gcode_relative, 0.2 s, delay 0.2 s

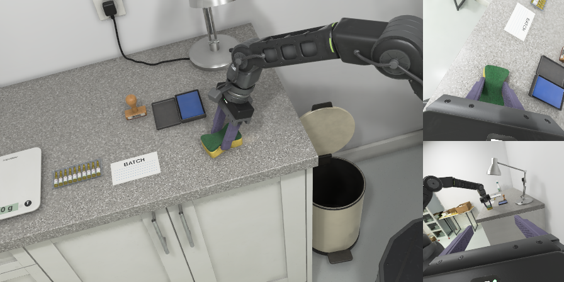R 347 -293 1093, 60 78 -19, 78 -62 -7, 110. L 700 276 938, 28 26 -92, 84 -53 11, 46. Camera 142 944 1876, 45 -51 -73, -84 -53 -15

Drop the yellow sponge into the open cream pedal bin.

T2 G91 G1 X-3.5 Y-3.2 Z20.5 A0.0 B0.0 C0.0 S41.8
